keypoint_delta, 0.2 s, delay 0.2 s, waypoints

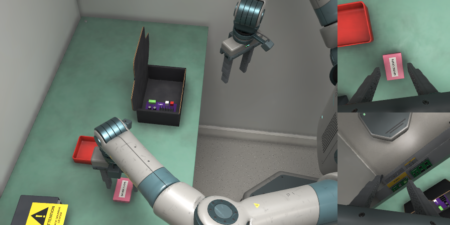R 218 883 864, -2 100 7, -82 3 -58, 70. L -139 987 505, 0 100 0, 99 0 -13, 70. Base. Camera 1029, 0 79 62, 100 0 0

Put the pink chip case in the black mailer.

R500500501 L499501501501499499501499499 B500500500
